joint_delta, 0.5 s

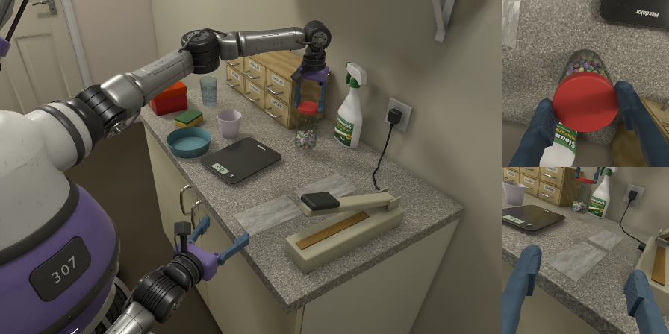R joints 53 7 -83 95 -110 11 -16, 368 247 106, 4 99 -11, 100 -4 0, 88. L joints -37 100 37 50 -83 95 -122, 360 774 177, 0 0 -100, -100 -3 0, 60. Torso joints 276. Camera 695 -254 712, -37 72 -59, 89 46 0

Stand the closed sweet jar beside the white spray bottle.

R501500498499503497498500 L391525507423571440499490 T501
